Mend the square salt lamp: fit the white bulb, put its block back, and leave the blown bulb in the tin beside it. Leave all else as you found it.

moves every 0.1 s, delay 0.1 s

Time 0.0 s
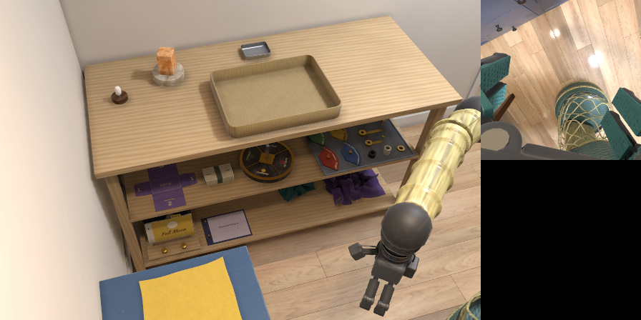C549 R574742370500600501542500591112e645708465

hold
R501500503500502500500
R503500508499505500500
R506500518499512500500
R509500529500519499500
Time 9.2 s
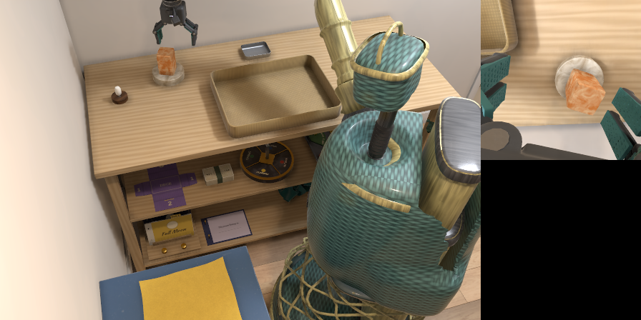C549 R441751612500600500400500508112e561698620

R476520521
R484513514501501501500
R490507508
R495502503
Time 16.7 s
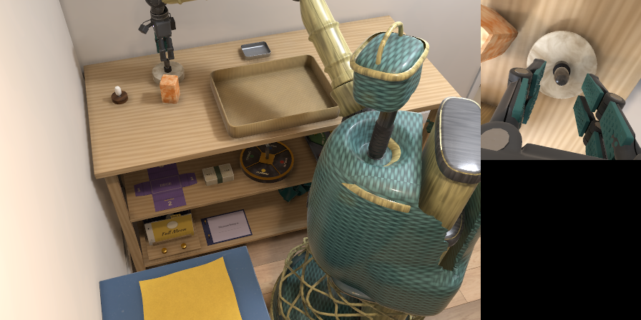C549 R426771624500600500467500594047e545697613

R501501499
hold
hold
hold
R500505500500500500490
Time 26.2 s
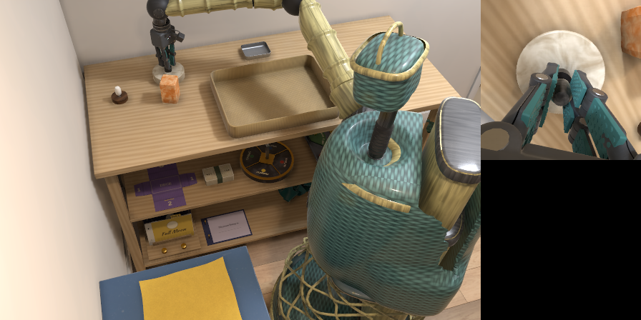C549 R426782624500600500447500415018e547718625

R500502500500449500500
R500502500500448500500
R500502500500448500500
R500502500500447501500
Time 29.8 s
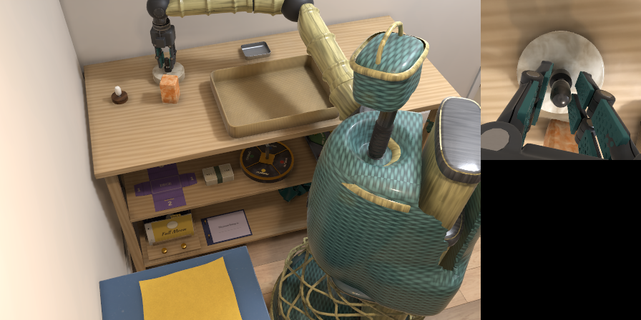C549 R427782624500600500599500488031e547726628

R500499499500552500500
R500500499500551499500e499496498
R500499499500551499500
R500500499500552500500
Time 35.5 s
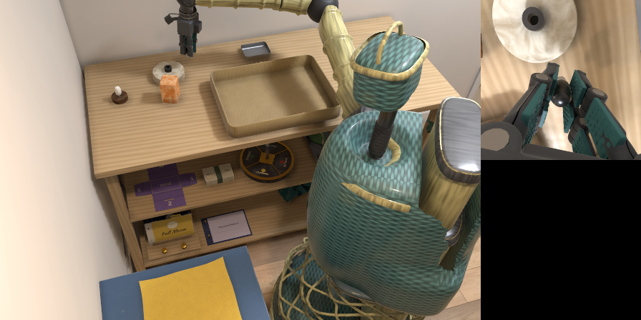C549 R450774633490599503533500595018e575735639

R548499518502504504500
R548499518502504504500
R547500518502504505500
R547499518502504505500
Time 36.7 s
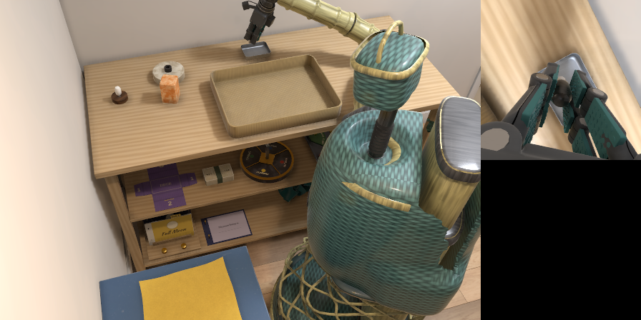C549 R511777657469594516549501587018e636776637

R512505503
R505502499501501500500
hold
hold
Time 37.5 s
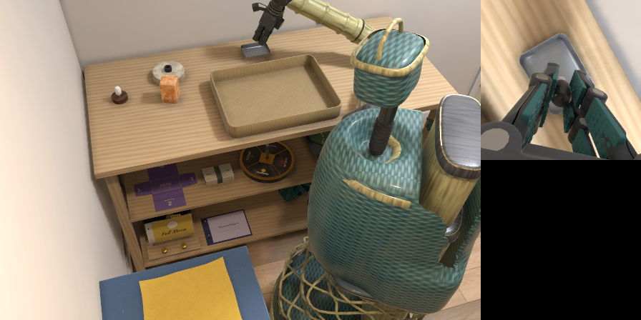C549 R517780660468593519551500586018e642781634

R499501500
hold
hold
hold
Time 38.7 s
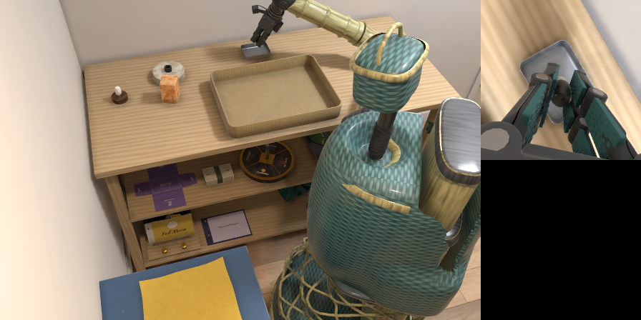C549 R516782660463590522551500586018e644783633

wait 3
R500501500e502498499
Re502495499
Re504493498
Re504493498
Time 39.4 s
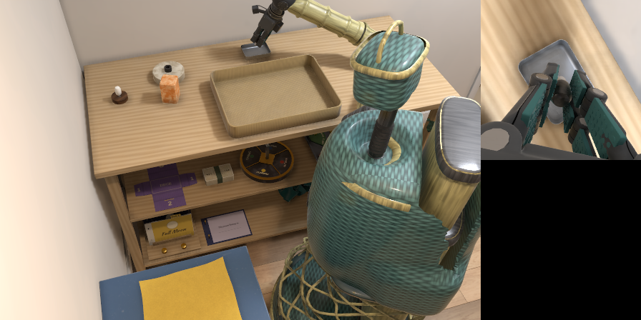C549 R516782660463590522551500586018e645782633

Re505492497
Re506492497
Re507490496
Re507490496
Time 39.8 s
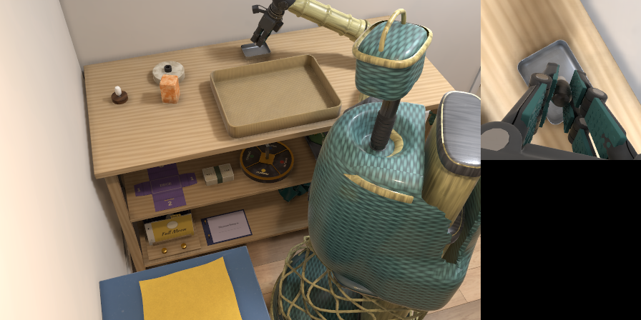C549 R516782660463590522551500586018e646778632

R500499497e508488495
Re509488495
Re509486495
Re508485495
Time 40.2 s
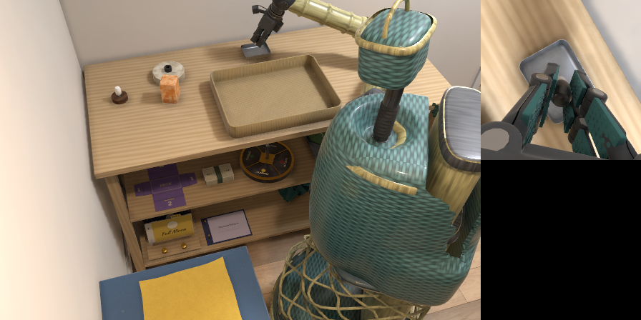C549 R516782660463590522551500586018e648772631

Re508484495
Re508484495
Re507483495
Re507482496
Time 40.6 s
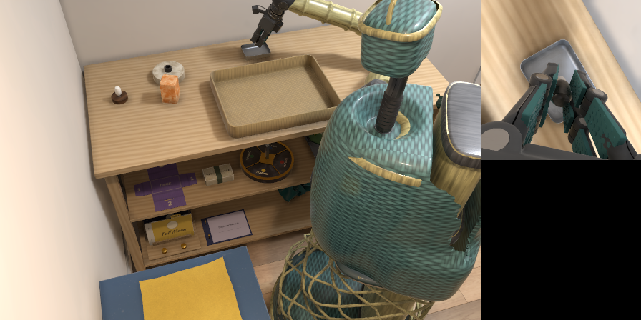C549 R515782659463590522551500586018e651765629

Re506483496
Re505483496
Re505481497
R501499500e505481497
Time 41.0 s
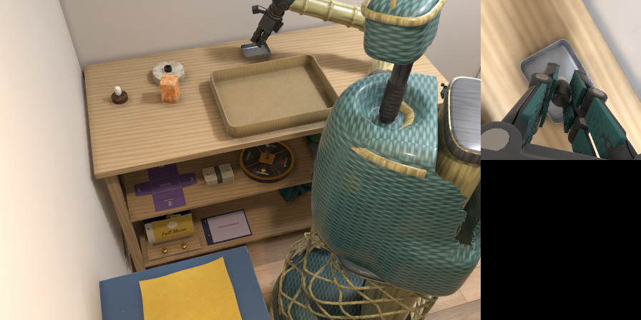C549 R515782660463590522551500586018e653757628

Re504482497
Re503482498
Re503484498
Re502486499
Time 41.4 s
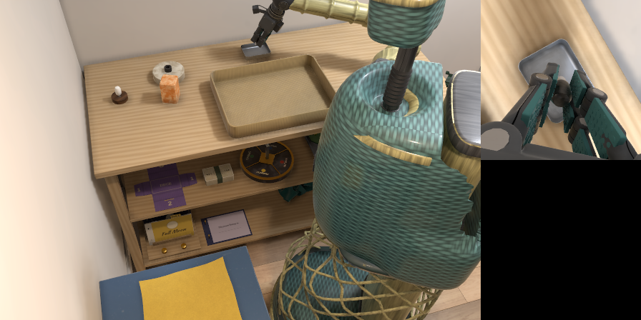C549 R516782660463590522551500586018e655748627

Re502486499
Re502488499
Re502489499
Re501492499
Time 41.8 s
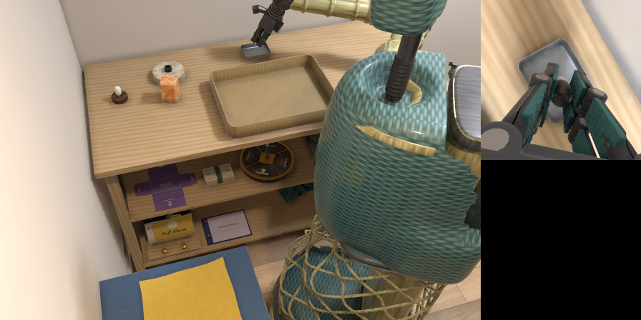C549 R516782660463590522551500586018e655742626

R500498498
Re501496499
hold
hold
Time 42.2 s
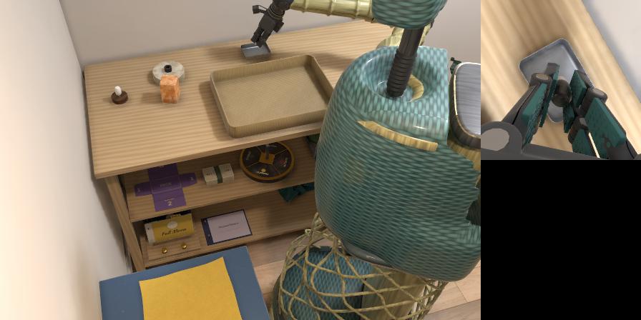C549 R516782660463590522551500586018e656740626

hold
hold
R498502500501500502500
R497506501503500505500
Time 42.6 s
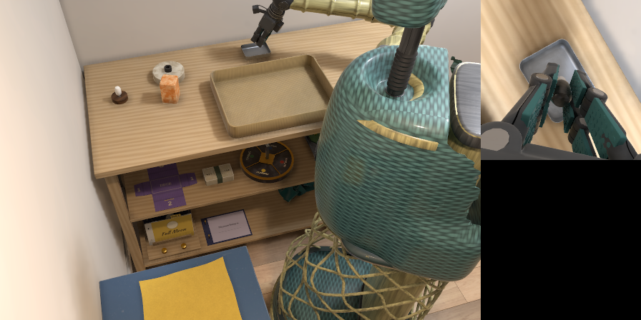C549 R516782660463590522551500586018e656739626

R495511503505500509500
R493515504507500512500
R492516505507500512500
R493516504506500511500
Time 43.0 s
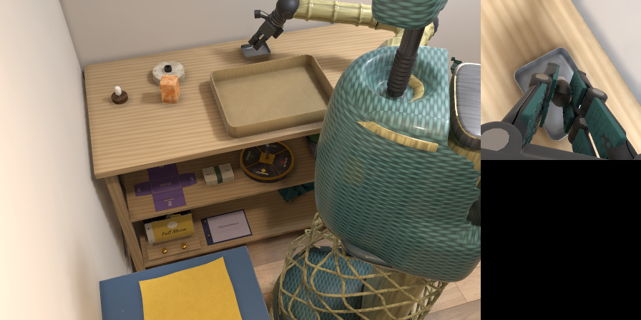C549 R513787661452583529551500586018e659743623

R496513502504499507500
R499508501
R500503500501500501500
R500500499500500500512
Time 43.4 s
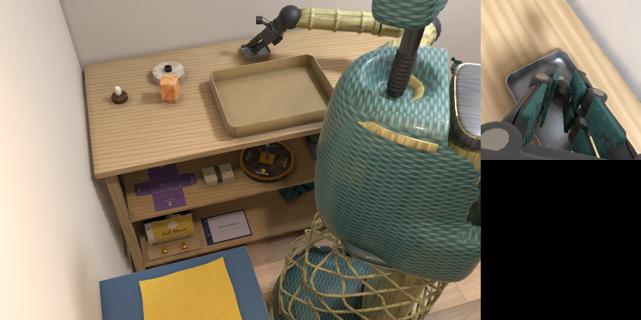C549 R511792663445577532551500586018e662747620

R500500499500500500500
hold
R500499499
hold
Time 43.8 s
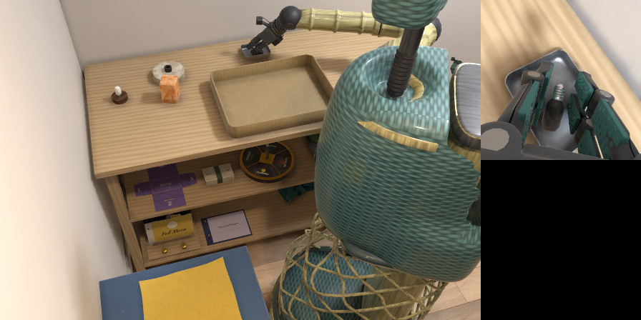C549 R511792663444577532551500586030e662747620

hold
hold
hold
hold
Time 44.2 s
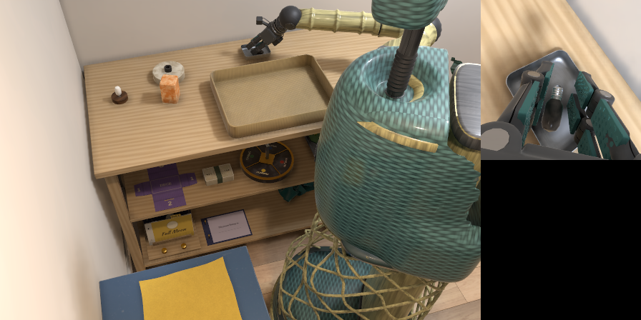C549 R511792662444577532551500586030e662747620

hold
R500499500
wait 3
R501494499
R501486498
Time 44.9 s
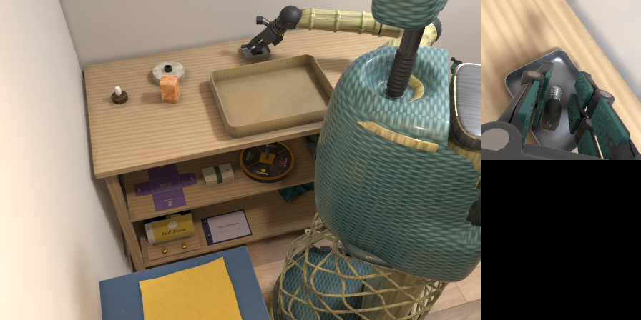C549 R511792663444577532551500586030e662747620

R502475497
R503465496e501500499
R502455495e499498501
R497452492500501499500e491493507
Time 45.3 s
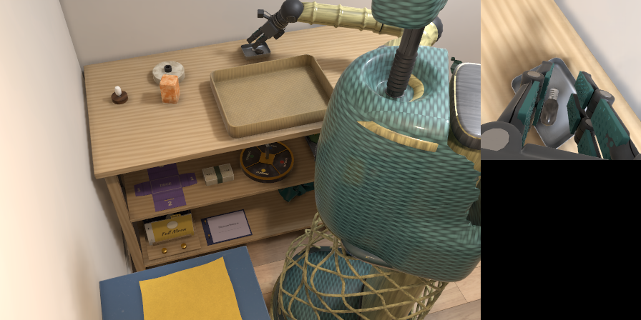C549 R513783662444577532551500586030e663747620

R480466484498501496500e477483519
R461483477497500494503
R451494474496500494500
R451499473496501494500
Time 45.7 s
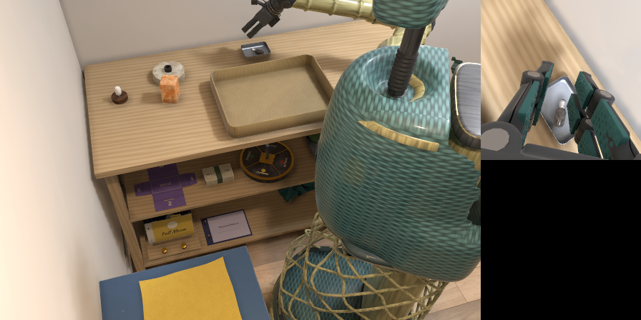C549 R507769657447579531551501586030e654739627

R453499473496501494500
R453499473496501493503
R452500473496500493500
R452500473496500494500
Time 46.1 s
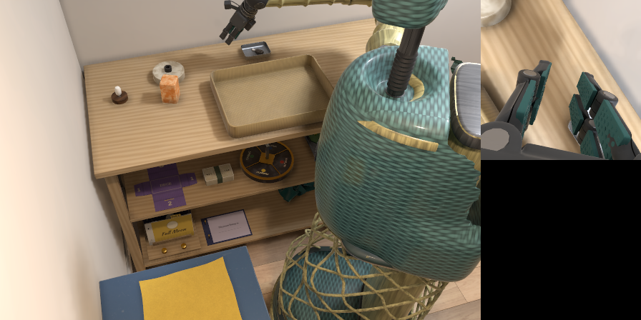C549 R487768646455585527553500585036e629719639

R452499473496501494500
R453499473496501494500
R453499474496500494500
R453499475496500494503
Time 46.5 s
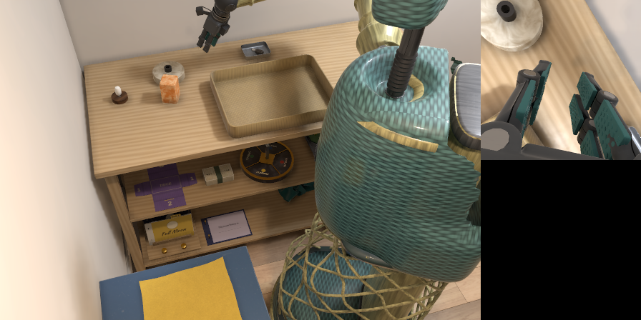C549 R465768634465591523554500584036e600699643

R453500474496501494500e436475491
R452499473496501495505
R452499473496500495500
R453498474496500494506
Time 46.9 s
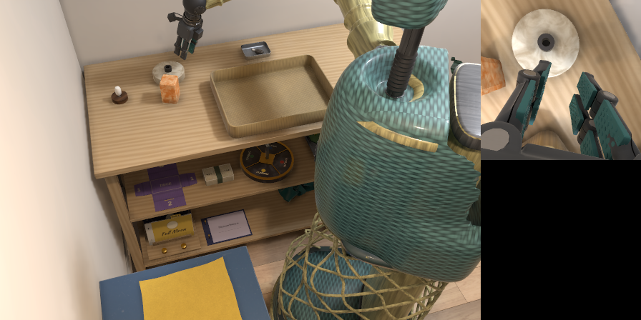C549 R442768622475595517555500584036e571687639

R453499473496501494500
R453500474496501495500
R452499474496500495500
R453499474496500494500
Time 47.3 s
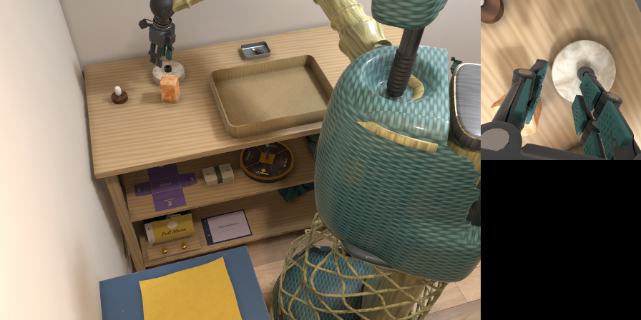C549 R421768610484598511556500583042e545682629

R453499474496501494500
R452500473496501495503
R453501474496501495500
R455503475497501495500
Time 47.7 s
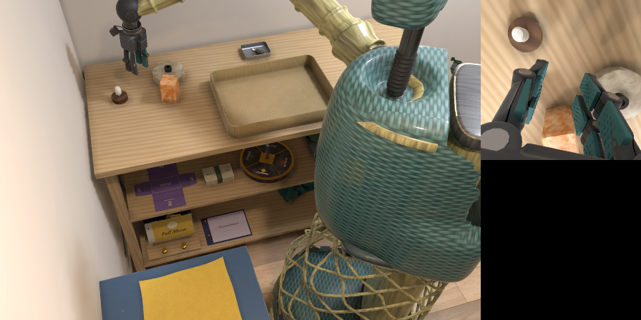C549 R401768599493600504556500583044e520683616

R465513481498500496500
R477523487499500498500
R490522495
R498514499500500501500
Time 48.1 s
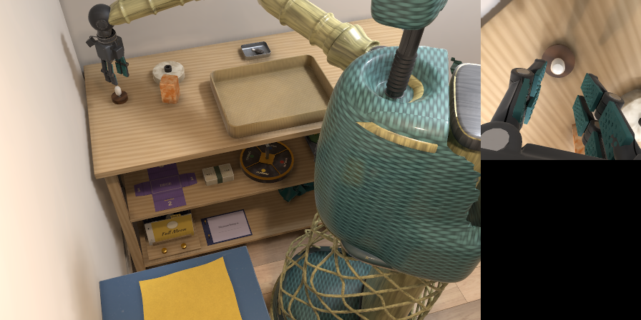C549 R385773590501600500557500582045e502690602

R501506500
R501502500
hold
hold
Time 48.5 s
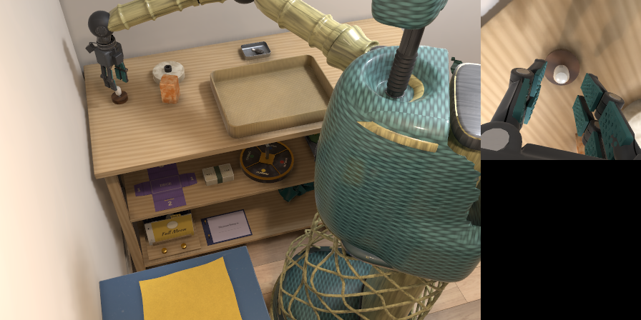C549 R384777590500600500557500582045e501693601

hold
hold
hold
R498505500500500500492
R497511501500500500489
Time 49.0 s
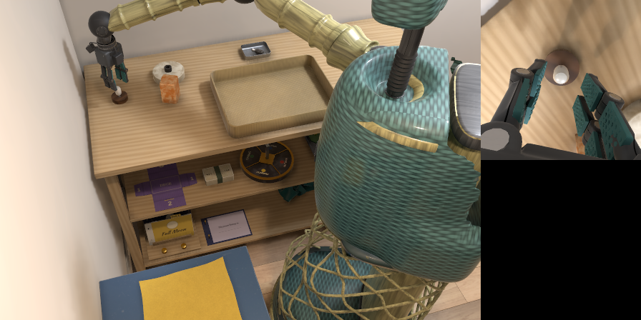C549 R384778590500600500557500582045e501693601

R498520501
R499525500
R500523499
R500515499
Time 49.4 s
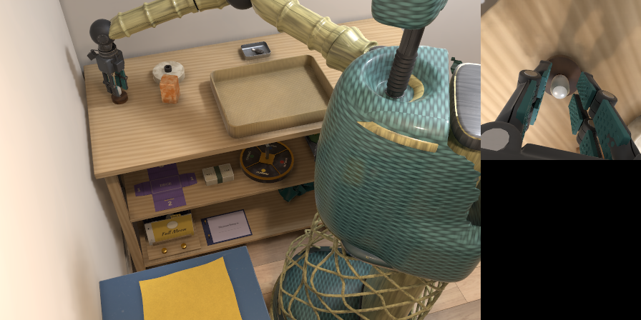C549 R383787590500600500557500582034e500697600

R500507500
hold
hold
R500499499500500500480
hold
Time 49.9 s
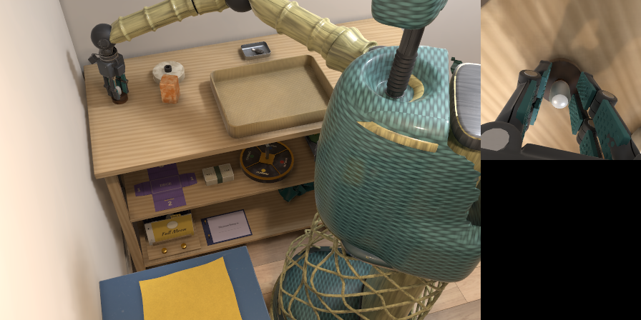C549 R383790590500600500557500582034e499699600

hold
hold
hold
hold
R500494500500500500495
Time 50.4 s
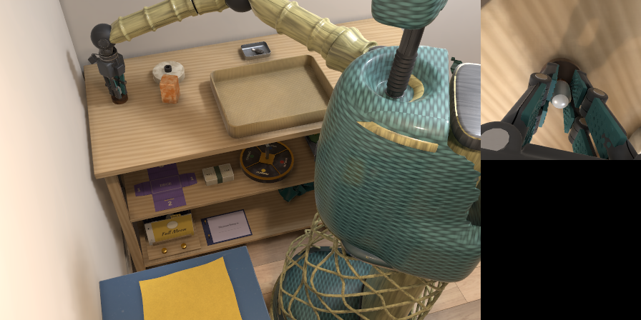C549 R383790590500600500557500582018e499699600

R501487500
R502476501
R505469503500499500500
R516468511500496500500
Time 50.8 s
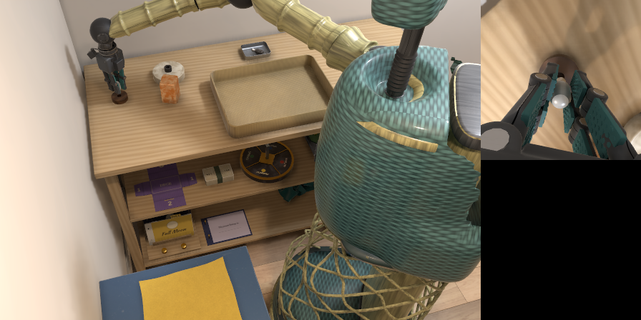C549 R384783591500600500557500582018e500697601

R528475521500494500500
R537486529500492500500
R542496532499490499500
R543500532499490499500
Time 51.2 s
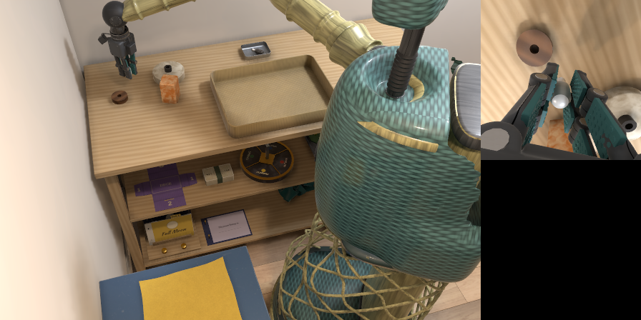C549 R397774601499600500548500588018e512690611

R543500532500490499500
R543499532500490499500
R543500532500491499500
R538500528500492500500
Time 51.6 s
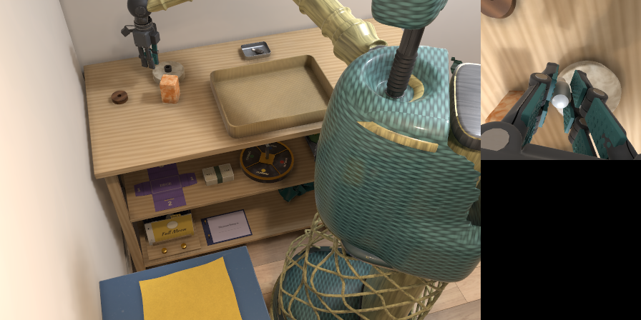C549 R413774613499600500536500593018e530689624

R531500523500493500500
R519503514500495499500
R509505506
R503505501
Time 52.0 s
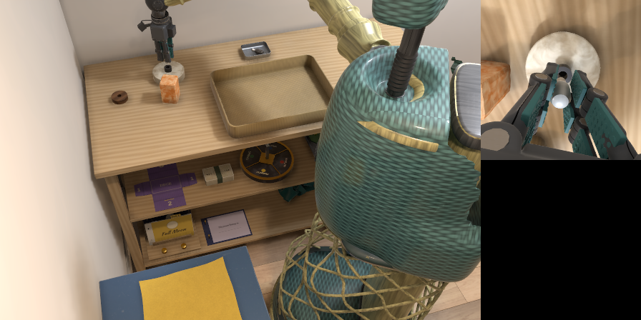C549 R426775624499600500526501597018e543690631

R501502500
hold
hold
hold
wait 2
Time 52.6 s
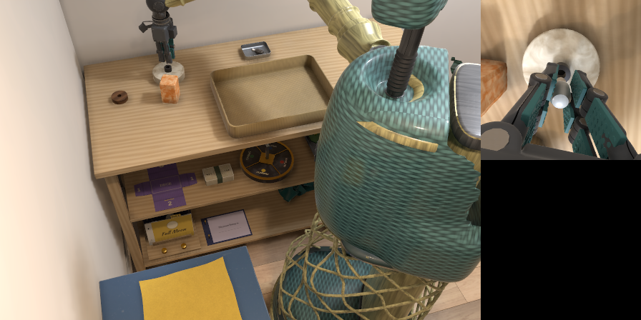C549 R427776624500600500526500597018e544690631

hold
R500499498
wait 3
R499504500
R498508500
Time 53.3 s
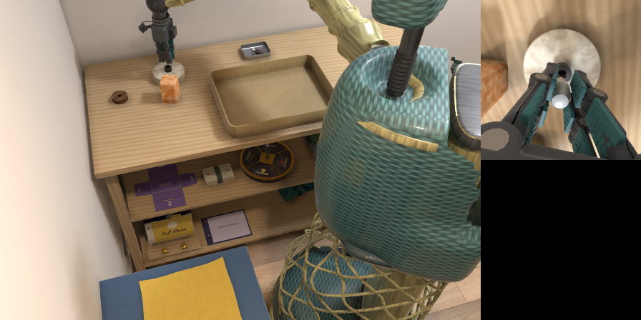C549 R427776624500600500526500597018e544690631

R499511500
R500511500
R500510500
R500508499
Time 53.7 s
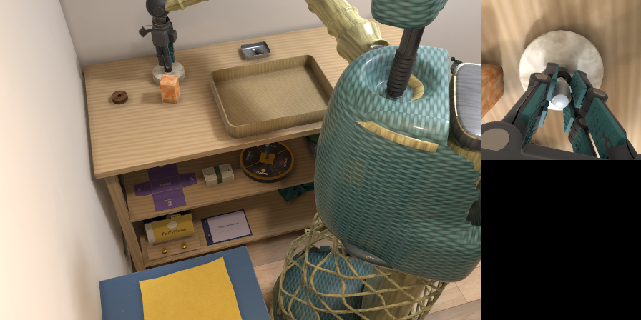C549 R426781624500600500526500597018e543692631

R500505499
hold
hold
R501502499500511500500
R501502499500523500500
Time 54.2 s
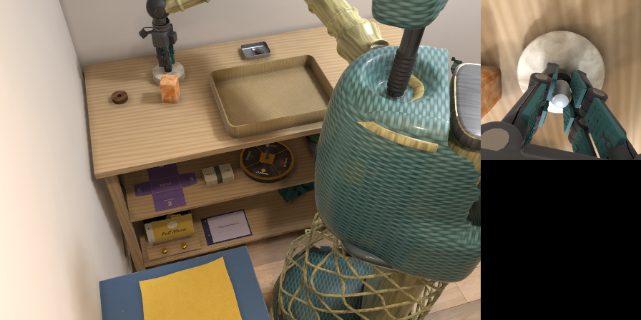C549 R426782624500600500526500597018e542692631

R501502499500536500500
R501502499500546500500
R501502499500551500500
R501502499500551499500
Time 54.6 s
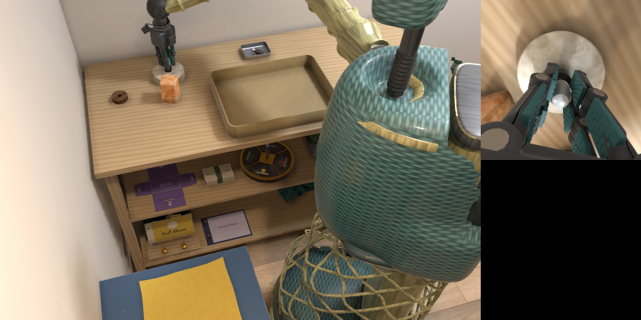C549 R426782624499600500569501572018e542691630

R501502499500551499500
R501502499500551499500
R501502499500552499500
R501502499500552499500
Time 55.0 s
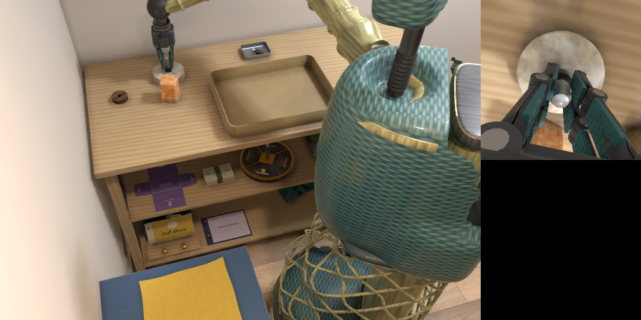C549 R426782624499600500600501505018e541688629

R500502499500552499500
R501502499500551499500
R500502499500551499500
R500503499500552499500
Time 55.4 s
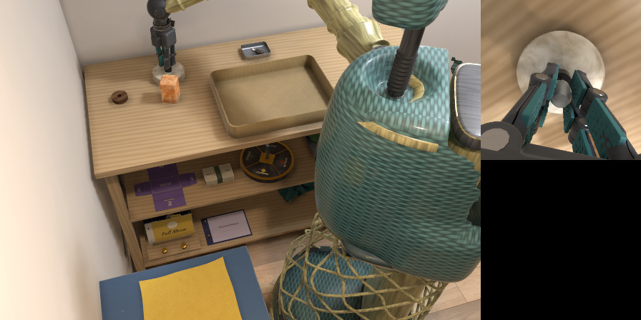C549 R426782624499600500575501434018e541685628

R500503498500551499500
R500503498500551499500
R500503499499552499500
R500503499499553500500
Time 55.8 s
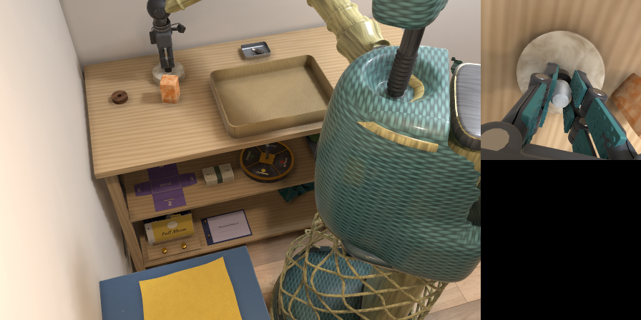C549 R426782624500600500518501402018e539682627

R500503498500554500500
R500503498500554499500
R500503498500554499500
R500503498500554500500
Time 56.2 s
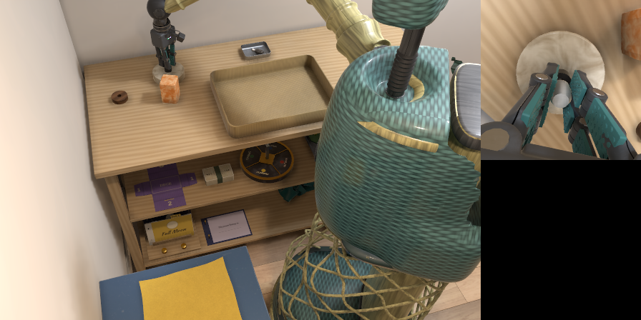C549 R426782624500600500434500424018e537678625

R500503499500554500500
R500503499499554499500
R500503498499554499500
R500503498500553499500
